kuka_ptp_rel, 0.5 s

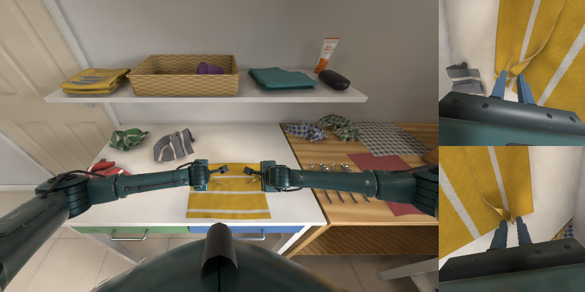R joints 65 43 -101 103 -157 59 -4, 514 -182 854, 60 0 -80, 80 0 60, 19. L joints 56 25 -89 96 20 -73 -7, 518 66 859, 61 1 -79, -79 0 -61, 22. Torso joints 470. Base. Head 0 43. Camera 112 0 1404, 73 0 -68, 0 -100 0

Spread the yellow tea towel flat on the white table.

R: PTP_REL {A1 4.92, A2 3.62, A3 0.82, A4 8.66, A5 14.57, A6 6.21, A7 -5.23}
R: GRIP(24.5)
L: PTP_REL {A1 2.65, A2 3.76, A3 2.66, A4 9.57, A5 12.89, A6 -7.94, A7 -2.34}
L: GRIP(25.1)
SET_torso({t1 0.9})
